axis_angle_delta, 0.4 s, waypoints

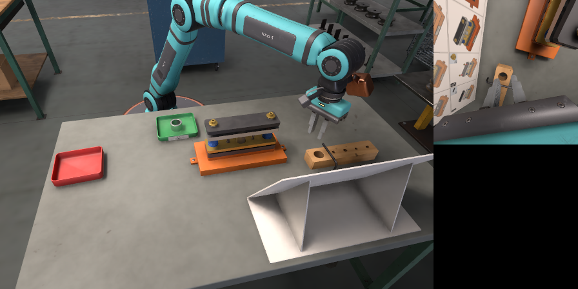R 634 631 135, 0 0 -100, -71 -70 0, 23. Camera 1274 381 668, -72 -5 -69, -8 100 1

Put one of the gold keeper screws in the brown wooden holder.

position: -2.0 -6.2 3.5; rotation: 0.01 0.00 -1.00 49.8
